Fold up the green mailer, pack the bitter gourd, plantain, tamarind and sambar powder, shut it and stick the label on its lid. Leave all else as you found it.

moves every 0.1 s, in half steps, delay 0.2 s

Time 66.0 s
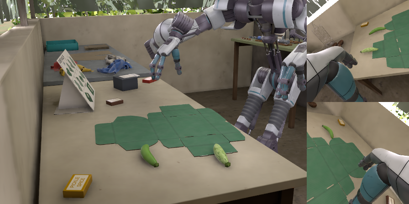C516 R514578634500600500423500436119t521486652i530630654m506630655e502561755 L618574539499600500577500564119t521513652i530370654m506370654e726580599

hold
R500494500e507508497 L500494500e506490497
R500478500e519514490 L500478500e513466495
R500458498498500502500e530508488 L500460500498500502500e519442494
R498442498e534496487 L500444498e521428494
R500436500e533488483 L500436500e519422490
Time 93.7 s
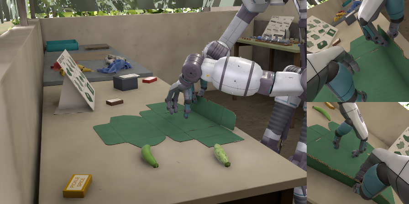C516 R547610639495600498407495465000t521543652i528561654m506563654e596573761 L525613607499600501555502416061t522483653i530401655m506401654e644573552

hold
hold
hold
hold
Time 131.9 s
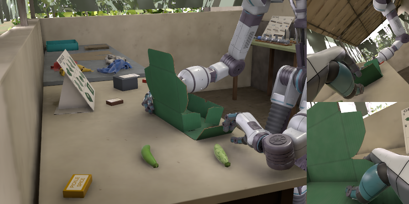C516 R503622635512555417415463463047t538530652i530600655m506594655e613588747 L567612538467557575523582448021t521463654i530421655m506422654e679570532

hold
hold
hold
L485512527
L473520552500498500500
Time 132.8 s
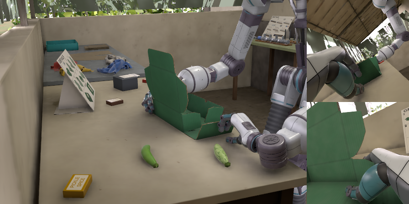C516 R503622635512555417415463463046t538530652i530600655m506594655e613588747 L564615546466557575524582448021t521463654i530421655m506422654e679573535

L476504543t500505500m500494500
L479504539t500505500m500499500
L480506534t500505500i500496501
L483504530t500505500m500502500
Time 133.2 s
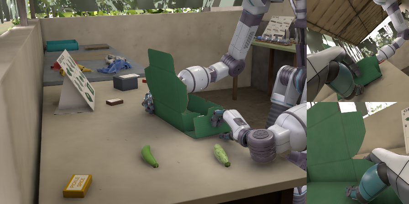C516 R503622635512555417415463463046t538530652i530600655m506594655e613588747 L559615556466558574524582448026t521464653i530420654m506415654e678576538

L488496521t500505501i500496501
L489490516t500503501
L489484516500500498500t500497500i500502500
L487478519495500497500t501490499i500505499m500501500
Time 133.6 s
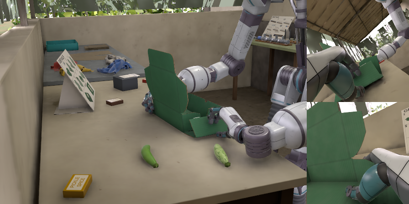C516 R503622635512555417415463463046t538530652i530600655m506594655e613588747 L558614560466558574524581447033t521470653i530417655m506417654e678577540

L486470523489500496500e513486481
L485468527482502493500e514482475
L482466532480502490500e509480474
L480472534480500490500e503482475
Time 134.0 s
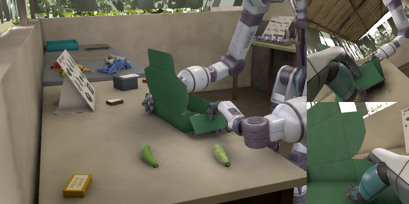C516 R503622635512555417415463463046t538530652i530600655m506594655e613588747 L557609562468563570527578443036t521475654i530420654m506417654e681575537

L480476534480500492500t500495499i500499500m500499500
L481486530484500491500t500501500i500496500m500498500
L477490527489500494500t500508501i500491501m500494501
L472490524t500511501i500487501m500490501
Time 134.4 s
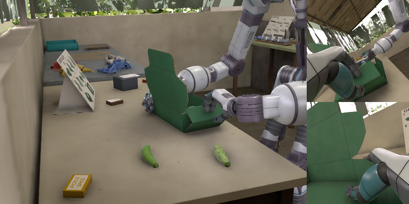C516 R503622635512555417415463463046t538530652i530600655m506594655e613588747 L554602567473576559531565431026t522465652i530420654m506418654e682570531

L468492524502500502500t500511500i500491500m500489500
L466494523507500503500t499508500m500491500
L467500517509500504500m500494500
L469502510509500504500
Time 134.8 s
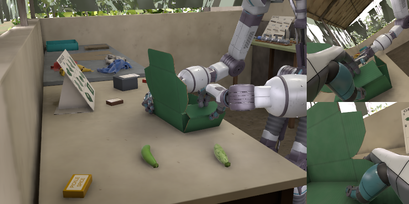C516 R503622635512555417415463463046t538530652i530600655m506594655e613588747 L550600572475579556533561428047t522476653i530408655m506409655e679569530

L480504504t500497500m500498500
L490504500t500491499i500502500m500502500
L496504499t500489499i500503500m500503500
hold
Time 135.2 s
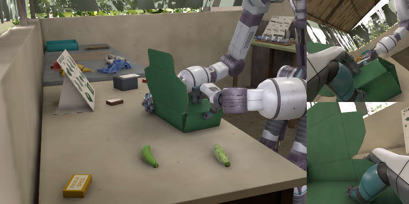C516 R503622635512555417415463463046t538530652i530600655m506594655e613588747 L545599575473575560531566431056t522482653i530408654m506403654e674571534

Lm500502500
Lt500495500i500502500m500502500
Li500502500
L502502502500494498500
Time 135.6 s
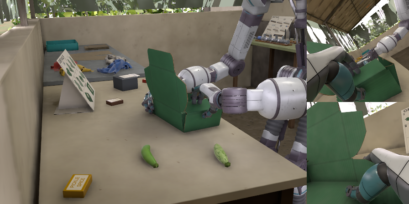C516 R503622635512555417415463463046t538530652i530600655m506594655e613588747 L545599575473575560531566431046t522474653i530410654m506406654e674571534

L521502512496474489500t500499500i500499500
L542500527492454479500t500502500i500498500e618492477
L561498533492444479500t500508500i500493500m500497500e641480473
L566500536495444483500t500504500i500498500m500501500
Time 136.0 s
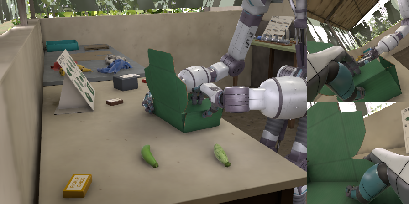C516 R503622635512555417415463463046t538530652i530600655m506594655e613588747 L546599576471577557538564433043t521472653i530411654m506407654e679572533

L559504533499448486500t500506500i500496500m500498500
L549504531502452489500t500501500i500500501m500501500
L539504531503456493500t500504500i500496500m501497500e580504523
L528502531506458497500t501504500i500496500m501496500e573548576
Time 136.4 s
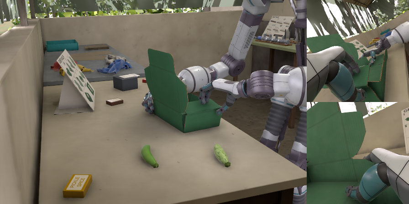C516 R503622635512555417415463463046t538530652i530600655m506594655e613588746 L558599582464584541569554452052t521478653i530406654m505405654e705566528

L520502529506458499500e570578621
L515504526504456501500m500497500e565588659
L508506523504452501500t500499500i500501500m500499500e557586681
L495510517500450502500t500496500m500501500e533578683
